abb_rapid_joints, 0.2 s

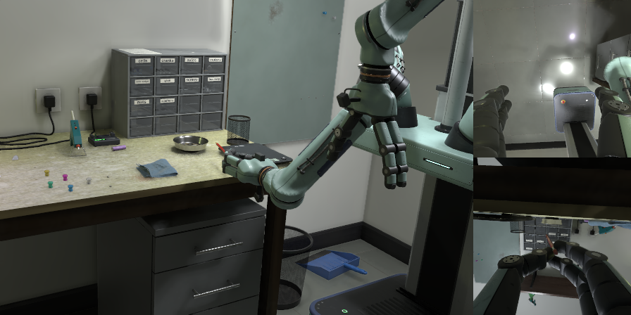R joints -46 102 -52 77 -60 96 21, 574 -265 68, -6 -100 -1, 100 -6 0, 0, tips 0 -7 175, 15 12 178, -15 3 175. L joints -21 30 -22 102 -28 59 83, 580 235 199, 0 0 -100, 0 -100 0, 152, tips 0 92 177, 15 -91 178, -15 -91 178. Torso joints 482. Camera 1405 999 532, -53 -80 -29, -84 54 6
T_ROB_R: MoveAbsJ [-46.3,102.1,-52.0,76.6,-60.1,95.7,20.9], vmax, fine, tool0;
T_ROB_R: g_MoveTo 0.0;
T_ROB_R: Set_thumb [0.0,-7.0,175.1];
T_ROB_R: Set_index [15.2,11.7,178.2];
T_ROB_R: Set_middle [-15.2,3.5,175.3];
T_ROB_L: MoveAbsJ [-20.8,30.4,-22.4,101.7,-27.5,59.4,82.7], vmax, fine, tool0;
T_ROB_L: g_MoveTo 152.3;
T_ROB_L: Set_thumb [0.0,92.0,176.6];
T_ROB_L: Set_index [15.2,-90.6,178.0];
T_ROB_L: Set_middle [-15.2,-90.6,178.0];
Set_torso [482.1];

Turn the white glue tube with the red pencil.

T_ROB_R: MoveAbsJ [-48.0,98.4,-51.9,82.7,-60.8,88.6,24.7], vmax, fine, tool0;
T_ROB_R: Set_thumb [0.0,7.1,167.4];
T_ROB_R: Set_index [15.2,-5.9,170.0];
T_ROB_R: Set_middle [-15.2,-4.4,171.7];
